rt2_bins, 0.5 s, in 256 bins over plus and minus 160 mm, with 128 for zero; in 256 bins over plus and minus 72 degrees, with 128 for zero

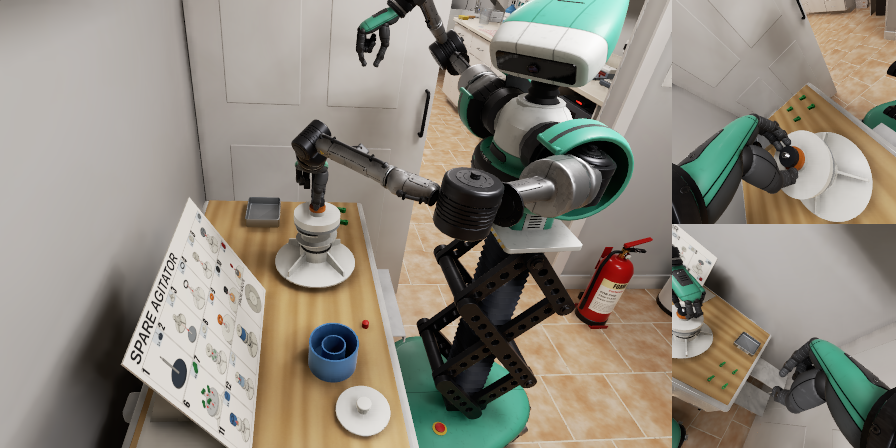R 364 -290 465, 0 0 -100, 100 0 0, 7, tips 15 31 124, 15 62 125, 6 44 75, -10 40 66, -21 39 59. L 511 21 214, 1 1 -100, 10 99 1, 34, tips 15 -22 125, 24 -71 125, 6 -71 125, -10 -40 66, -21 -39 59. Base. Camera 570 923 751, -10 -83 -56, -99 8 6

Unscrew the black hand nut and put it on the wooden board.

0 128 128 128 128 128 128 235 128 128 128 128 128 128 128 128 128 128 128 128 128 128 128 127 127 128 128 128 51 164 128 128 128 128 128 128 128 128 128 128 128 128 128 128 128 128 128 128
